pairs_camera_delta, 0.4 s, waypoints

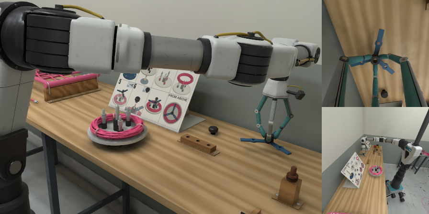R 369 100 1070, -2 94 35, -99 2 -12, 24, tips 0 -19 199, 15 9 199, -16 10 199. Camera 522, 2 -94 -35

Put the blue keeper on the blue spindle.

position x=-109 y=-52 z=-3 rotation rx=+0.0 ry=+0.8 rz=+0.7 grip=-15 thumb thumb_x=+0 thumb_y=+13 thumb_z=-4 index index_x=-16 index_y=-11 index_z=-6 middle middle_x=+15 middle_y=-8 middle_z=-6
